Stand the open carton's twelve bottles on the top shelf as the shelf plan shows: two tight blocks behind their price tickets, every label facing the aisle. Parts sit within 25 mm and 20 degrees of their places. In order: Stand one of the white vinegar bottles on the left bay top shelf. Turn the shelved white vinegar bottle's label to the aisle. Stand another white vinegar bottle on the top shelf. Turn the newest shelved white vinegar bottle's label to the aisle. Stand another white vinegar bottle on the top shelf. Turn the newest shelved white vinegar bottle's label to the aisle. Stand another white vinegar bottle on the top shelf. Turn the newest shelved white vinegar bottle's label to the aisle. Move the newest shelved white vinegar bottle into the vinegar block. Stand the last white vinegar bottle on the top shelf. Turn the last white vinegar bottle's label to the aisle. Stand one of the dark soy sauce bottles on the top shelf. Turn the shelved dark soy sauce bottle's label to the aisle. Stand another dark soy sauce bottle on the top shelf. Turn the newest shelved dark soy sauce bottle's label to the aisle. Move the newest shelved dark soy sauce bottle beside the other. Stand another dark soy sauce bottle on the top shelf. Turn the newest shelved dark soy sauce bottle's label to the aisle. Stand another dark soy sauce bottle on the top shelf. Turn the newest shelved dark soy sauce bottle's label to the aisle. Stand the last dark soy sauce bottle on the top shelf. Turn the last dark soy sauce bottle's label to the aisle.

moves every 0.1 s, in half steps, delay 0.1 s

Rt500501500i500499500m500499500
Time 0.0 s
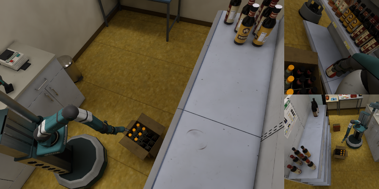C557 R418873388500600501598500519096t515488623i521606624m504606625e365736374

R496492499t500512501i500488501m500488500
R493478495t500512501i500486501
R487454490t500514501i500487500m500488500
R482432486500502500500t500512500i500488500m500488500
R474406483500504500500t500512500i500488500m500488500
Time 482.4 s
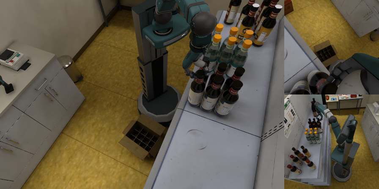C557 R546653369559580491421560514035t517521624i521571625m504573625e524608460

R501500492498426499500
R500500494498426499500
R501500492498428499500
R503500493498428499500
R505502493498426499500
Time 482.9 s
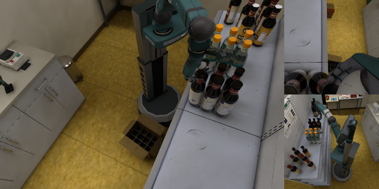C557 R546653369555580526427560467035t516522624i521571625m504573625e524612455

R506502496498426499500
R506500496500426500500
R506502496500426500500
R506502496500430500500
R507502499500436500500
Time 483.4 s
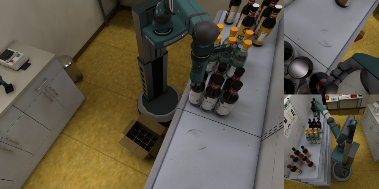C557 R546653368524580555468560426035t515522624i521571625m504573625e526621446

R506502500502450501500
R504500501502468501500
R502502501502484501500
hold
hold
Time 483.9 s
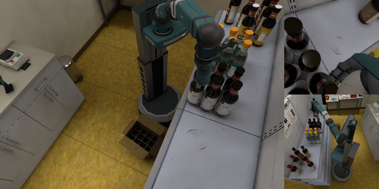C557 R547653368508580559489560421035t515521624i521571625m504573625e527625443

Rt498508499i500496500m500496499
Rt499503500i500499500m500499500
Rt500499500i500501500m500501500
R499500502500500500500t500497500i500504500m500504500
Rt500496500i500505500m500506500
R498496499t500493500i500509500m500507500
R498482499496500499500t500493500
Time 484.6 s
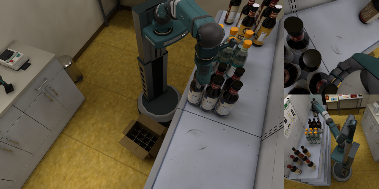C557 R547653369508580560489560421044t516517624i521575625m504577625e527625443

R500466500490500498500t499494500
R499446504484500498500t500498500
R494436510480500496500t500501500
R481444520482498497500
R466460532486496499500
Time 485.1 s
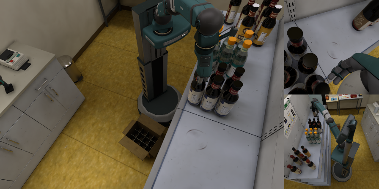C557 R546642369510586549490550414054t515511624i521581625m504581625e525615452

R446478549491496501500
R431492565495494502500
R430498573492494503500
R434498573486494503500
R442496570475494503500
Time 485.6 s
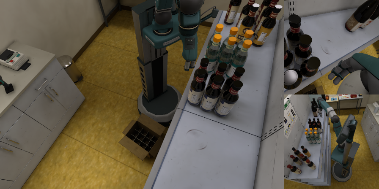C557 R531638384507591542494542410054t515512624i521581625m504581625e517598478

R449496568469494503500
R453498570464496505500i500500501
R456500568461496506500
R465500555467496506500
R476500540479498504500
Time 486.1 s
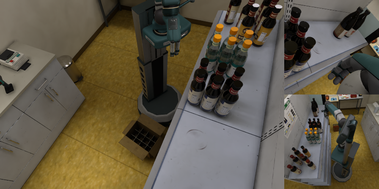C557 R519638401502599512497512401054t515512624i521581626m504581625e515592514

R486502518490500503500
hold
hold
R498498499500500500500
hold
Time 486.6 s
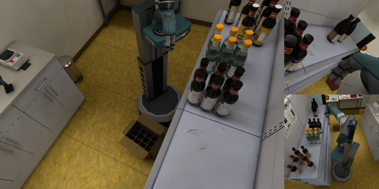C557 R516638404500600506497506400054t515512624i521581626m504581625e515593519

hold
hold
hold
hold
hold
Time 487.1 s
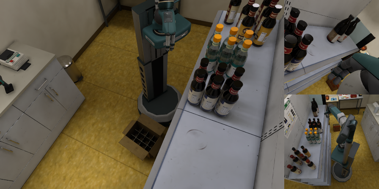C557 R516638404500600505497505400054t515512624i521581626m504581625e516593519

hold
hold
hold
hold
hold
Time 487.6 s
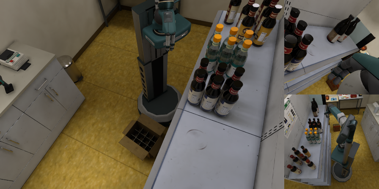C557 R516638404500600505497505400054t515512624i521581626m504581625e515593519

done
